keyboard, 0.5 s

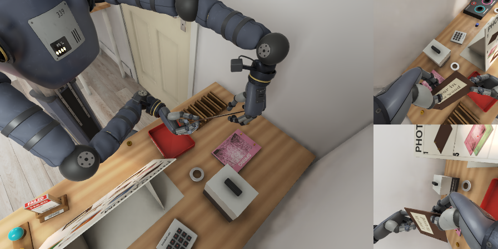R 48 536 386, 96 -28 -2, 14 53 -84, 0, tips 14 40 124, 22 53 125, 4 52 125, -10 40 62, -21 38 54. L 160 487 384, -37 86 34, -30 -46 84, 14, tips 15 -32 125, 23 -62 126, 7 -61 125, -10 -41 62, -22 -39 57. Base. Camera 743, 3 82 57, 100 -3 0

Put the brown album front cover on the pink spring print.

R> d4 f5 s1 i2 j1 L> d47 r36 w7 k3 e3 l8 middle -1 0 1 ring 0 0 2 little 0 0 1
